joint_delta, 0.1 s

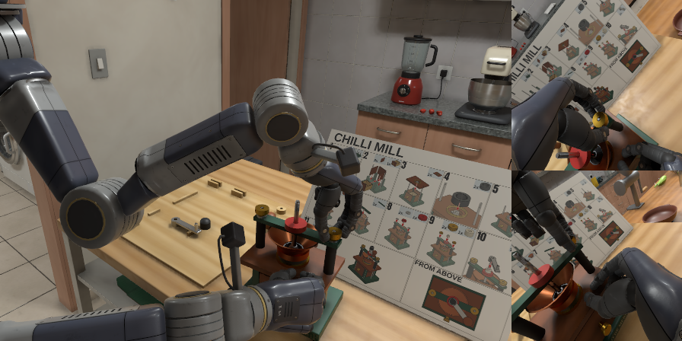R joints 66 -19 -62 99 37 -32 16, 512 -36 987, 44 80 -41, 88 -48 1, 0, tips 19 34 124, 17 55 124, 6 44 73, -10 40 64, -21 40 58. L joints -45 48 19 74 -38 -89 33, 570 -31 1063, 0 0 -100, -97 -24 0, 20, tips 15 -28 124, 24 -63 126, 6 -63 125, -10 -40 66, -21 -39 60. Torso joints 700. Base. Camera 269 -473 1392, 31 86 -40, 94 -33 3

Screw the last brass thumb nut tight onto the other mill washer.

R505503494489492499502503t497499500i498505502m500500500r500500500l500500500 L501502500497500501500482t501480494i499511496m500509496r500500498l500500498 B500500500
